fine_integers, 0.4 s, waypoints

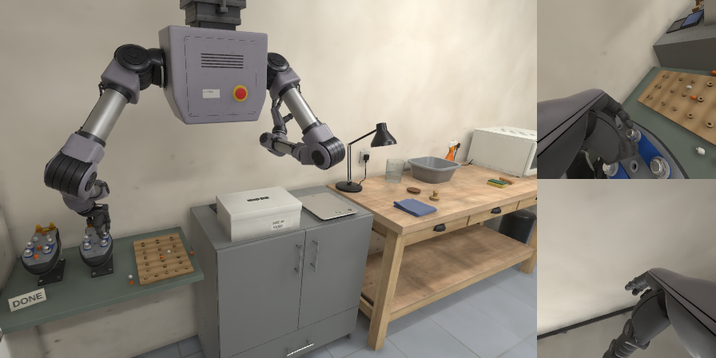R 237 -423 664, 2 -73 68, 82 40 41, 96, tips 15 -12 123, 26 105 124, 5 106 125, -16 106 122, -40 102 103. L 246 384 190, -1 0 -100, -94 35 1, 11, tips 15 -28 124, 22 -65 126, 5 -43 73, -11 -40 65, -27 -37 59. Base. Camera -971 302 813, 83 -43 -34, -45 -89 3
23658,-42276,66415,7444,4073,-8954,9600,1504,-1206,12306,2592,10543,12444,500,10633,12532,-1610,10619,12174,-3972,10203,10318,24614,38396,18977,17798,-25732,-96,1145,1508,-2770,12438,2204,-6486,12565,500,-4343,7327,-1132,-4005,6498,-2700,-3732,5877,0,0,0

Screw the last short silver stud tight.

23665,-42286,66426,7444,4073,-8953,9600,1499,-1201,12307,2592,10539,12445,500,10631,12533,-1610,10615,12175,-3972,10200,10320,24465,38355,19003,25990,-17603,-11,1170,1515,-2748,12441,2197,-6515,12575,500,-4345,7343,-1131,-3972,6631,-2729,-3726,5897,-4,-7,1
